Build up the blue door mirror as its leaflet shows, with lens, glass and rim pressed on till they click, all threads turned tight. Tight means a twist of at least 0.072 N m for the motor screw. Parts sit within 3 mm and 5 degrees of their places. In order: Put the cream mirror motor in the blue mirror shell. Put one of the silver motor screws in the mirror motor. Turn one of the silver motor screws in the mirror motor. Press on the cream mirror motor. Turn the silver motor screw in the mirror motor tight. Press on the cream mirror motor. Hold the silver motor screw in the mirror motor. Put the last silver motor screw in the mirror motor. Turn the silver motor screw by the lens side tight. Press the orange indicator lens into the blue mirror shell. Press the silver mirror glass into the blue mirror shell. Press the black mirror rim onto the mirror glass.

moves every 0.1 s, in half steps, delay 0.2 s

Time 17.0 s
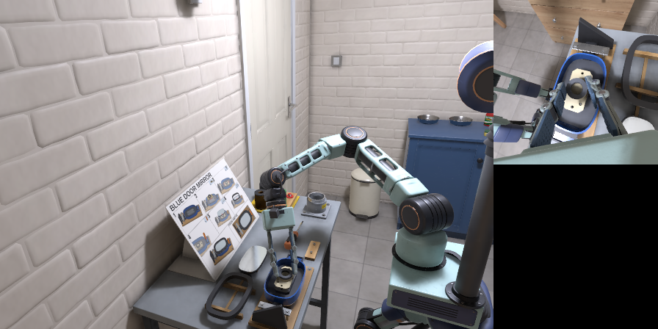C524 R518680457507582443401501490043e590610539

R500508500
R500506500
R500504500
hold
hold
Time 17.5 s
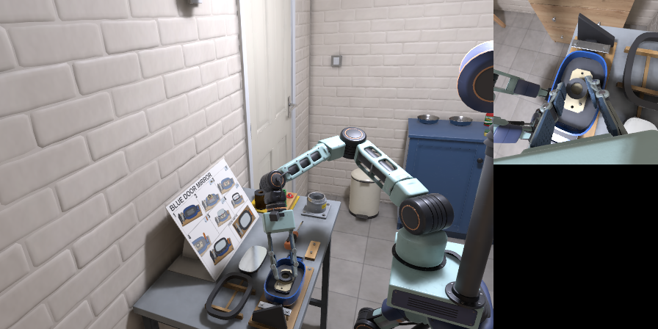C524 R518682457507582443401501490043e589611539

R500502500500500500515
hold
hold
R500500500
hold
hold
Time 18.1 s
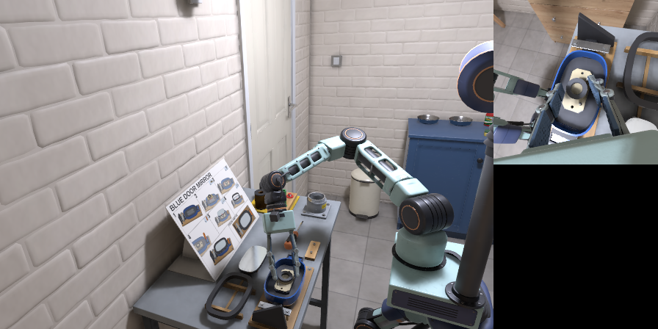C524 R518682457507582443401501490058e589612539

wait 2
R502478503500500500468
R506458510502500499500
R525460541507500500500
R542476573515502502500
R554490593528502504500
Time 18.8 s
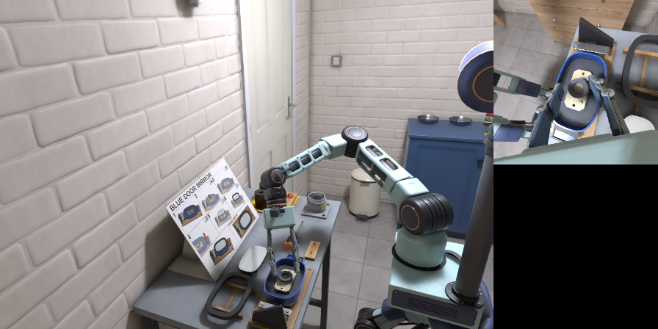C524 R519678458507582443401501490051e591609539

R559500597539500502500
R564502597544502503500e576420470
R565504596547502504500
R564512590544502503500
R556526581538500500500
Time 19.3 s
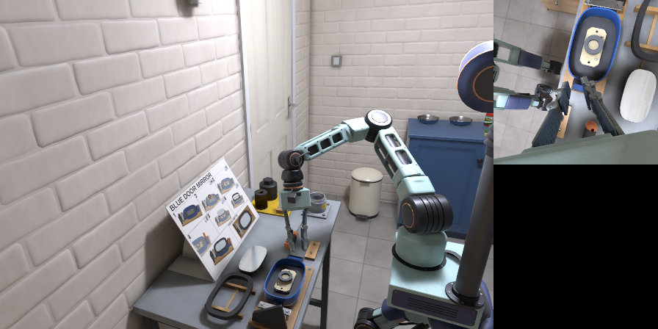C524 R533675482503595468400500492026e612594537

R537542553526500501500
R517556525517500501500
R507552508510500501500
R501536502504500500500
R500518500
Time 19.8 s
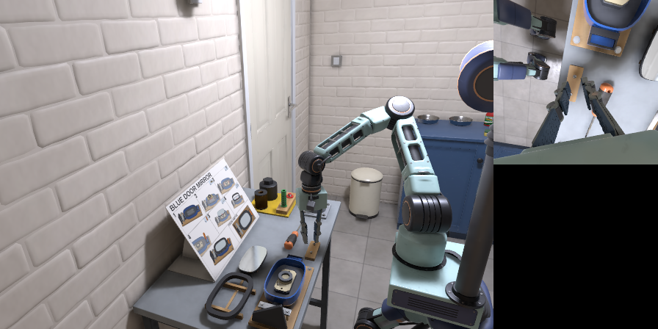C524 R546683499500600498400500493026e623583531

hold
hold
hold
R499510498500500500497
R498520497500500500490
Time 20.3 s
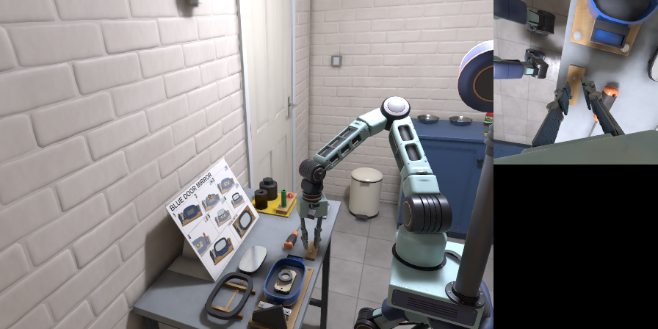C524 R546688500500600500400500493026e620584531

R498522497
R500516500
R500508500
hold
hold
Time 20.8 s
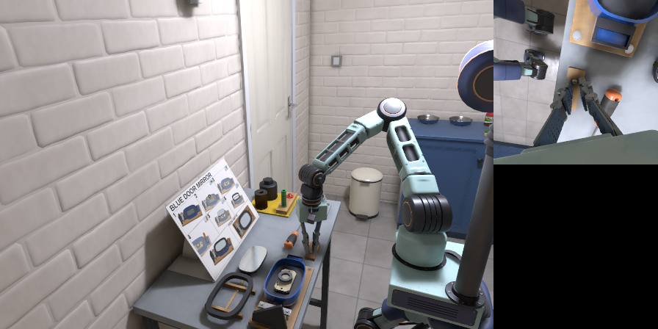C524 R546693499500600500400500493016e618585532

hold
R500500500500500500484
hold
hold
hold
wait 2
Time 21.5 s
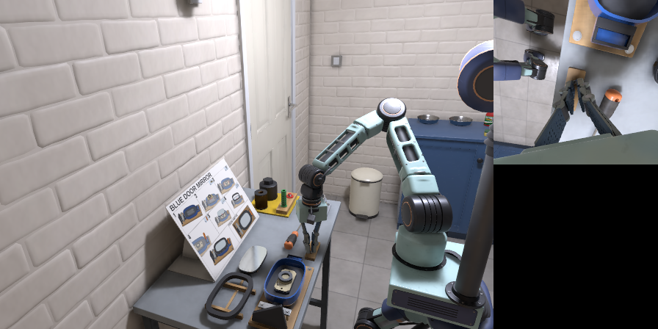C524 R546693499500600500400500493008e618585532

hold
hold
R500488500
R500464500
R493438492500502500500
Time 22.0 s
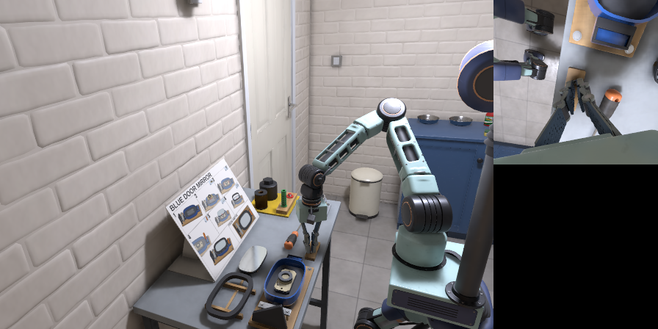C524 R546693499500600500400500493007e618585532

R480418479502508499500
R463422455501512497500
R443444429499518498500
R434474414500520500500
R435498408500520500500
